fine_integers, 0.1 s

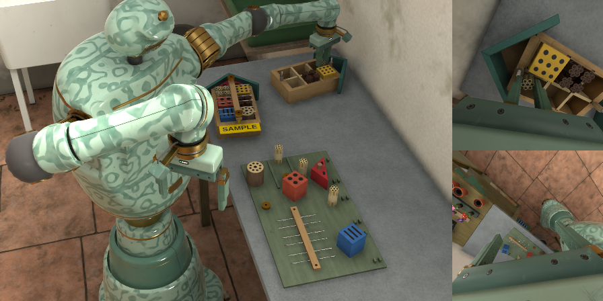R 440 -261 456, -1 0 -100, -96 -26 1, 110. L 174 803 73, 0 0 -100, -29 -96 0, 24. Base. Camera 953 -845 1262, -44 60 -67, 81 58 -2
44015,-26143,45596,24967,-19037,-98,11000,17407,80256,7275,31078,-4534,-45,2405,0,0,0

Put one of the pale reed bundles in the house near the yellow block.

44040,-26105,45593,24965,-19034,-98,11000,17428,80276,7133,31073,-4529,-34,2013,13,-16,-4
